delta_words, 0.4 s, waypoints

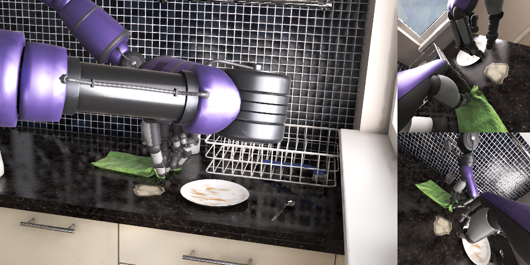R -78 518 1478, 6 98 17, 31 -18 93, 23, tips 26 57 218, 41 106 219, 11 106 219, -17 70 115, -37 68 104. L -84 585 1661, -4 100 1, -92 -4 39, 0, tips 26 -64 218, 41 -89 219, 11 -91 219, -17 -70 114, -37 -69 102. Camera 614, 1 27 96, 100 -4 0

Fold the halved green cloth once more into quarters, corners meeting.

R right 0 close 1t500499500i500501500m500500500r500501499l500500500 L left 7 up 19 away 3 tipright 1 close 1t503475492i497510496m499510495r500500492l501498493
